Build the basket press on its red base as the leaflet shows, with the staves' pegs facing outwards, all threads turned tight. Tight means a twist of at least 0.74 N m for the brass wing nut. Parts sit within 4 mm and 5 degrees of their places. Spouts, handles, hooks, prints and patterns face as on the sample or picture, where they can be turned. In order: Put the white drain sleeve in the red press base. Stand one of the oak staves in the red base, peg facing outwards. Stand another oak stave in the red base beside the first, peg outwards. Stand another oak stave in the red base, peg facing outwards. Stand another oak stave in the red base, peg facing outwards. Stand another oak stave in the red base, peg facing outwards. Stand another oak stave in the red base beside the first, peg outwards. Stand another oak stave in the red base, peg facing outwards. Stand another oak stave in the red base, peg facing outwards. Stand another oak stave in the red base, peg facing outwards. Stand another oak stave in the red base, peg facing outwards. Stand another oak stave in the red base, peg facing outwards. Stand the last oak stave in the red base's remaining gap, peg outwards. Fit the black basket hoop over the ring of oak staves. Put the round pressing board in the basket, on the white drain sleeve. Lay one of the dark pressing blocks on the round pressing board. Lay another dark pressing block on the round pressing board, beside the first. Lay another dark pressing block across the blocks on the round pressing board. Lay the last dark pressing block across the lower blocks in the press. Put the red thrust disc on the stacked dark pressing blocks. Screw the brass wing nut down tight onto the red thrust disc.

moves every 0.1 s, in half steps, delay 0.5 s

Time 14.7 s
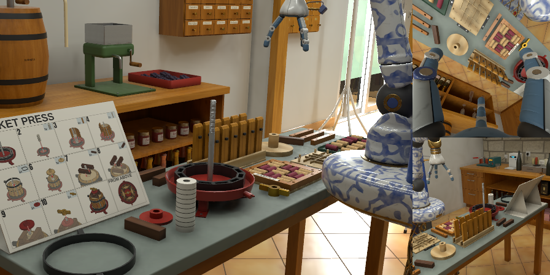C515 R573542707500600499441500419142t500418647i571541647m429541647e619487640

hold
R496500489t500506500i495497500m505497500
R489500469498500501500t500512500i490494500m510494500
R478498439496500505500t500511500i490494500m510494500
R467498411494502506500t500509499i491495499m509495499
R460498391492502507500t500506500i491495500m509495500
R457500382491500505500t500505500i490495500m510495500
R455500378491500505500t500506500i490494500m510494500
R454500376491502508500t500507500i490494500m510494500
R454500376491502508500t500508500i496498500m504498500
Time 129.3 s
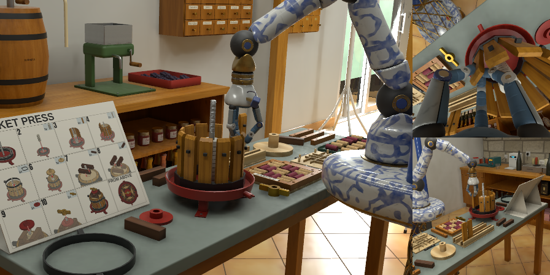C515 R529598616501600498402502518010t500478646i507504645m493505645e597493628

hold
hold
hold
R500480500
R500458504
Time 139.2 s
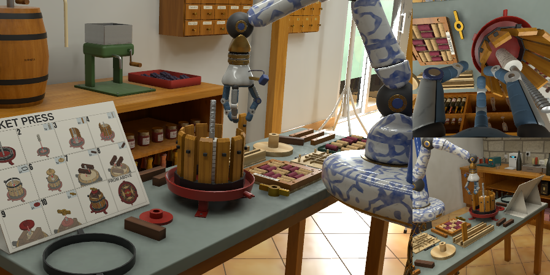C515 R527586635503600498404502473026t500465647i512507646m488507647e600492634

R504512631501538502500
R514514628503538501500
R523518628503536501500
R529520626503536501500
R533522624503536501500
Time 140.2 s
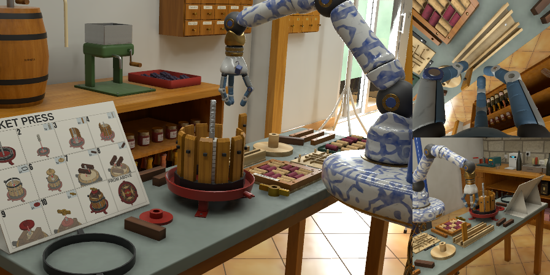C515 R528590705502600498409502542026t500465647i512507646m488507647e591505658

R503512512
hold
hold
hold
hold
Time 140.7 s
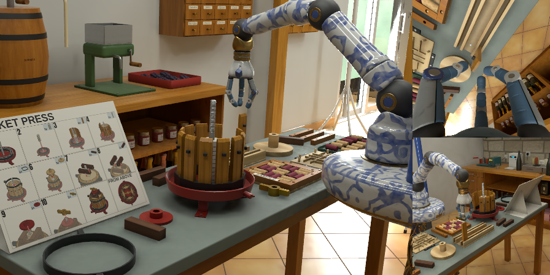C515 R535597729501600498423502563026t500465647i512507646m488507647e589515672

hold
R502514499t500506500m501499500
R503530498500502500500t500511500
R506538499t500512500
R503538498t500512500
R503534498t500512500
R502526496t500502499i496498499m503498499
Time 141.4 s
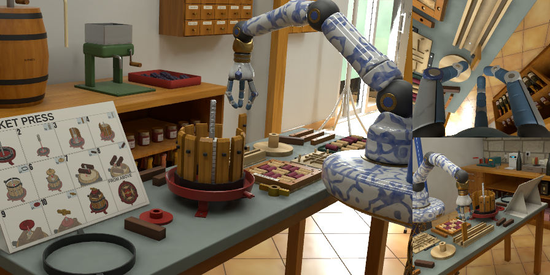C515 R535598730501600499423501564026t500465647i512507646m488507647e589516673

R503514498t500503497i490494495m510494495
Rt500507495i485490492m515490491
Rt500510495m513491492
Ri489493493m512492492
Ri489493493
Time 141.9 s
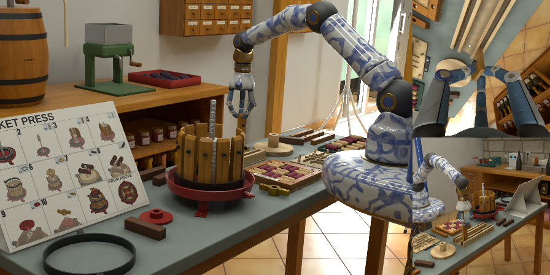C515 R536607730501600499424501565014t500481647i512507646m489507647e588517674

hold
hold
R500480500
R500462500
R501448497500498500500
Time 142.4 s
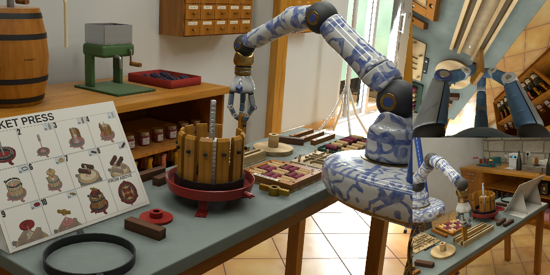C515 R537609730501600499424501565006t500480646i506504644m494504645e588518674

R499442491500496500500
R494450466500484500500
R492464438500470500500
R487472410500458500500
R486478392500450500500
R486482383499444498500
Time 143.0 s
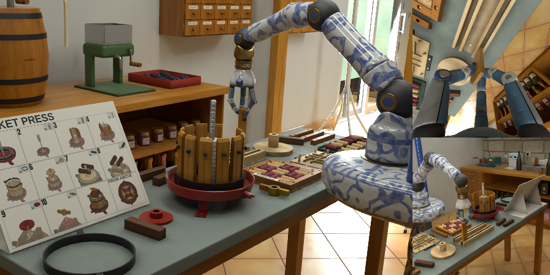C515 R537602729501600499423501564006t500480646i506504644m494504645e589515672

R484484380499442498500
R484486380497444499500
R485486382497444499500
R485484382499444498500
R485484382499444498500
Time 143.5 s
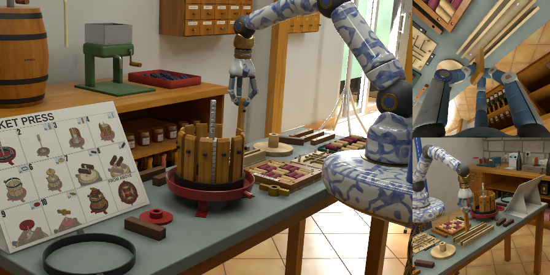C515 R534593714500600500410500543006t500480646i506504644m494504645e594504662

R485486382498444501500
R483486383498444501500
R484486384499444498500
R484488389499448498500
R487492406498456501500
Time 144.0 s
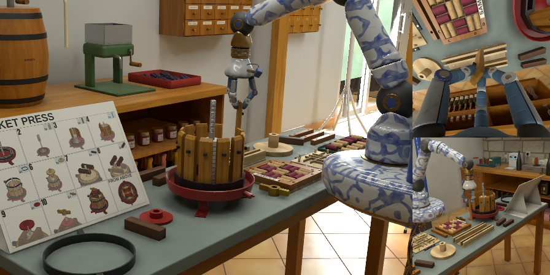C515 R530588678501600500401501485006t500480646i506504644m494504645e599496648

R491500429498464501500
R494510457499478498500
R497516479499492498500
R499510494498498501500
hold
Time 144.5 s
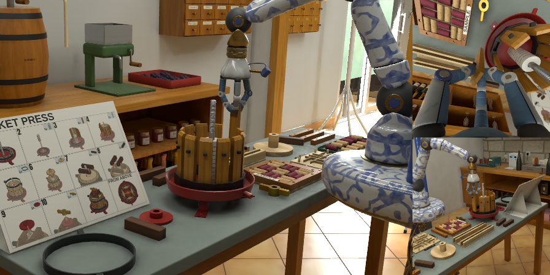C515 R525585646501600500422501437006t500480646i506504644m494504645e601493640

R501500502
R500500500
R499500498
R494506494501498497500
R490514490502496496500
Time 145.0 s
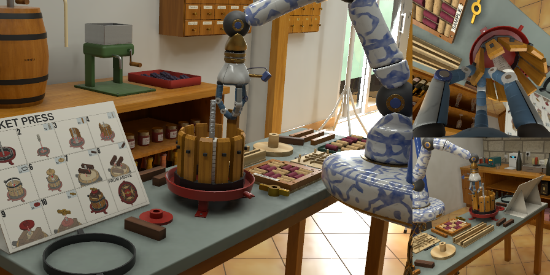C515 R524587635501600500435501424006t500480646i506504644m494504645e599493638

R491516492503498498500
R497516495502500499500
R501514497
R500516500
R501520502
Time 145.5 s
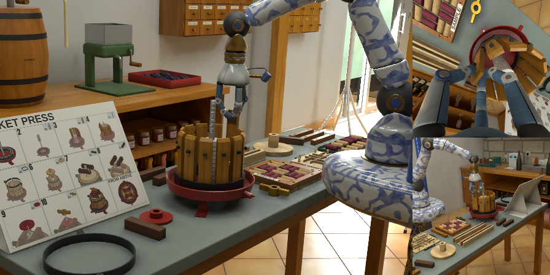C515 R523587635501600500436501423006t500480646i506504644m494504645e598494638

R501526502
R500528500
R500524500
R500514500
hold
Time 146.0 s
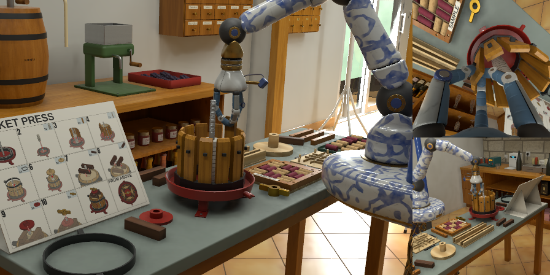C515 R522592633503600501436502423006t500480646i506504644m494504645e595496638

hold
Rt500494500i503502500m497502500
Rt500489503
Rt500489503i503502500m497502500
Rt500489502i503502500m497502500
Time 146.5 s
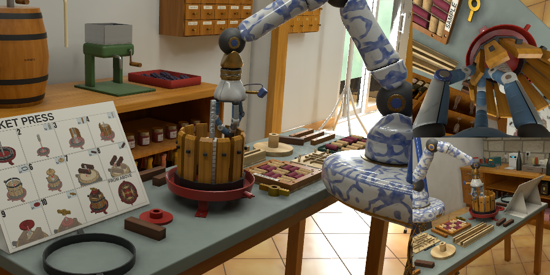C515 R522598634503600501436503423006t500480646i506504644m494504645e593497638

Rt500489502i504502500m496502500
Rt500489501i504502500m496502500
Rt500489501i505502501m496502501
Rt500488500i505503501m495503501
Rt500488500i505503501m495503501
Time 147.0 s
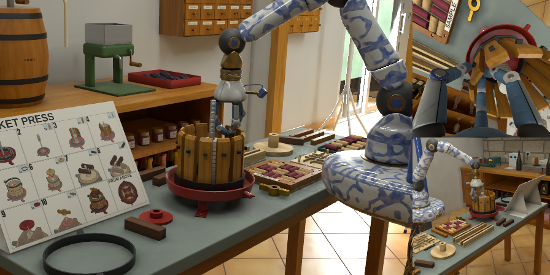C515 R522598634503600501436503423017t500470648i509505644m491505644e592497639

Rt500488500i505503501m495503501
Rt500488499i506503501m495503501
Rt500488499i506503501m495503501
R500496500t500490498m495503501
R500478500t500491498
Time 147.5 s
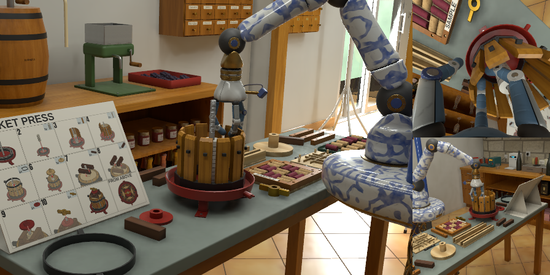C515 R522598634503600501436502423038t500452650i515509645m486509645e592497639

R502456499m498501500
R503424494500504500500
R504398484500514500500
R509402456503534501500
R514424429503552501500
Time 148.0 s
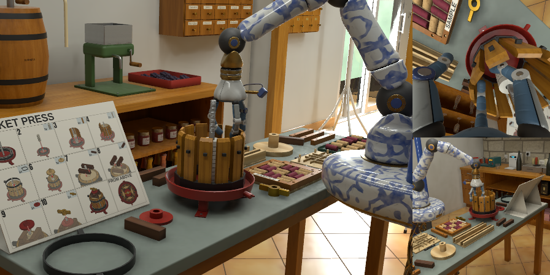C515 R522597634503600501436503423061t500434648i522513646m478513646e593497638

R516456417501560502500
R515480415502564503500
R512494417502566503500
R506498418501566502500
R496500421501566502500
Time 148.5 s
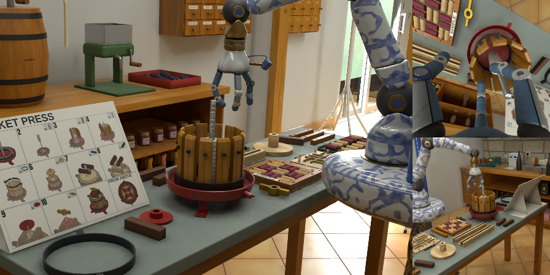C515 R524576627502600502423503436065t500430647i523513646m477513646e600492634

R486502425500564504500
R476500431500564504500
R467500436500564504500
R453500439501566506500
R444500443501566506500
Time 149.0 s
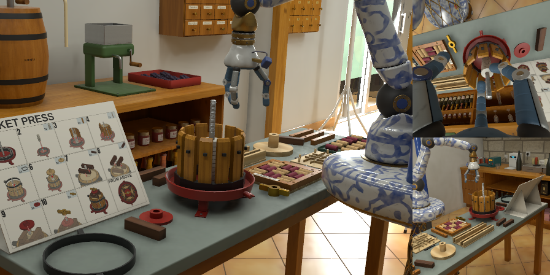C515 R526571604501600504400502492065t500430647i523513646m477513646e602491626

R435504448500566507500
R430512451500564507500
R430532451500564507500
R433558453500560507500
R451592468499542505500
